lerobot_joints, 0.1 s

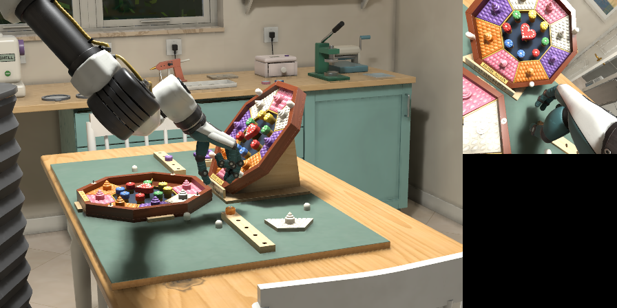R joints -22 45 107 4 -70 80, 326 -506 877, 0 0 -100, 52 -85 0, 34, tips 15 22 125, 24 72 126, 7 72 126, -10 41 66, -22 39 59. Torso joints 446. Base. Camera -1301 -821 1331, 96 17 -24, 17 -99 -2
{"j1.pos": -21.8, "j2.pos": 44.8, "j3.pos": 106.6, "j4.pos": 4.3, "j5.pos": -70.5, "j6.pos": 80.2, "grip.pos": 36, "thumb_x.pos": 15.1, "thumb_y.pos": 22.4, "thumb_z.pos": 124.5, "index_x.pos": 23.9, "index_y.pos": 71.7, "index_z.pos": 125.5, "middle_x.pos": 6.7, "middle_y.pos": 71.9, "middle_z.pos": 125.7, "ring_x.pos": -9.9, "ring_y.pos": 40.6, "ring_z.pos": 65.9, "little_x.pos": -21.6, "little_y.pos": 39.0, "little_z.pos": 59.3, "t1.pos": 445.9, "forward.pos": 0.0, "left.pos": 0.0, "turn_left.pos": 0.0}

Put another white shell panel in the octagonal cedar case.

{"j1.pos": -27.8, "j2.pos": 55.2, "j3.pos": 103.2, "j4.pos": 10.5, "j5.pos": -68.4, "j6.pos": 94.8, "grip.pos": 36, "thumb_x.pos": 15.3, "thumb_y.pos": 22.1, "thumb_z.pos": 124.5, "index_x.pos": 23.8, "index_y.pos": 71.8, "index_z.pos": 125.5, "middle_x.pos": 6.7, "middle_y.pos": 72.0, "middle_z.pos": 125.7, "ring_x.pos": -9.9, "ring_y.pos": 40.6, "ring_z.pos": 65.4, "little_x.pos": -21.0, "little_y.pos": 39.0, "little_z.pos": 59.0, "t1.pos": 445.9, "forward.pos": 0.0, "left.pos": -0.2, "turn_left.pos": 0.0}
